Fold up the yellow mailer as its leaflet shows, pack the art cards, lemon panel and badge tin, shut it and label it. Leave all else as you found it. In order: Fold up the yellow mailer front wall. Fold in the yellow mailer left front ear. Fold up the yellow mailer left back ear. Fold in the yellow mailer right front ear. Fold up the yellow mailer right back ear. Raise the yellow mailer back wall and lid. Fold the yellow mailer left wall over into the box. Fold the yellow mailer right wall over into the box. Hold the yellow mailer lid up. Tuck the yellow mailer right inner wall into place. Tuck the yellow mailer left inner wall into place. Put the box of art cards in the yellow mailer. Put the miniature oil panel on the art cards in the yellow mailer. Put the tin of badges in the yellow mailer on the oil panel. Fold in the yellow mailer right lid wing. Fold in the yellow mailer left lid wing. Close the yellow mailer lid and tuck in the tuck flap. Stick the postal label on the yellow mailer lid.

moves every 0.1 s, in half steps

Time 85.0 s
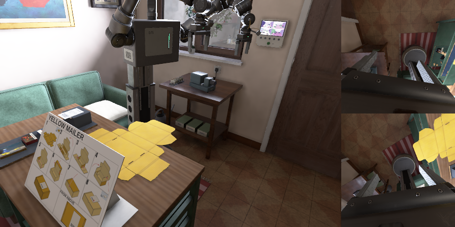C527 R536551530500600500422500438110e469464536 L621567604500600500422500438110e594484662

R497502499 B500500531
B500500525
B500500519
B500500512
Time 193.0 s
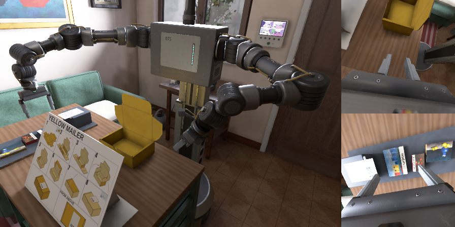C527 R339626475517598490443502418106e369541526 L510624414452582532554499584036e602553399

R478504569497508499500 L459494521498508501500 B500500522
R473504575497510499500 L454492527497508499500 B500500522
R468506579497510499500 L451490530497508497500 B500500522
R470508572499508498500 L452492525497508499500e481498494 B500500521
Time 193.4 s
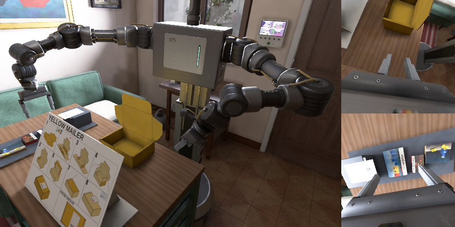C527 R339626475517598489443501418106e366541530 L511624415451582531553500585036e601553401

R479506556499508498500 L460500512499508498500e483498495 B500500519
R486504543500508500500 L468506500502508499500e486502496 B500500518
R488502538500506500500 L473506501502508499500e490498497 B500500516
R488502538502506499500 L474504505500506500500e493502498 B500500513
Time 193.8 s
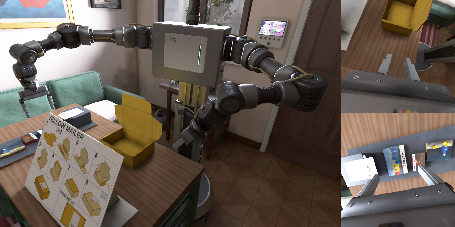C527 R338626476517598489443501418106e364541531 L510624415451582531554500584036e600553403

R485504541501506497500 L472500510499506498500e498504501 B500500510
R480506541499506498500 L471498514e503502501 B500500506
R482508534 L475500513499504498500
R489506523500504500500 L481502507500504500500
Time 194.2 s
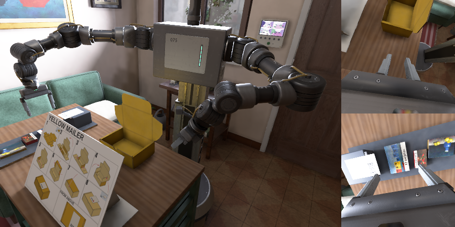C527 R337627481517598489442501419106e363541534 L507623416452582532555500583036e597553403

R496504512 L488504502
R498502505 L494504502500502500500
hold
hold
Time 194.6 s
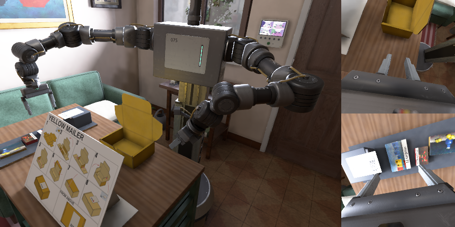C527 R337626482517598489441501419106e363541536 L506624415452581533557500582036e595553403

R481536511498500501500 L498498507500500500500
R472570516
R480590509497500499500
R493592498
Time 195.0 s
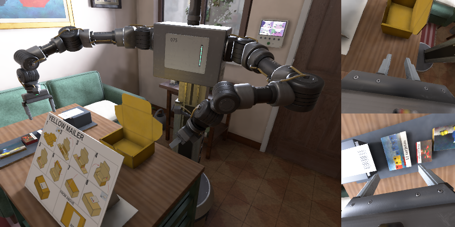C527 R333637485516598488441500419106e364547534 L506623416452581533557500583036e596553403

R501588496
R501578496
R501564496
R499552496 L498502505
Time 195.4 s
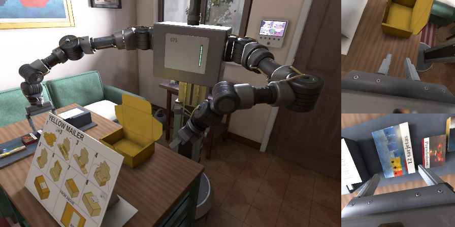C527 R334653484517598488441500419106e366557528 L506623416452581533557500583036e596553403

R497532497
R497516499
hold
R496506501500500500497
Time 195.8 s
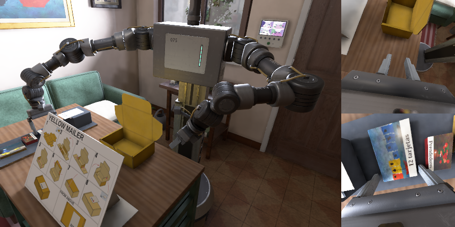C527 R334656484516598488441500419106e366559528 L506623416452581533557500582036e595553403

hold
R495506498499500498497
hold
R496506499500500500497
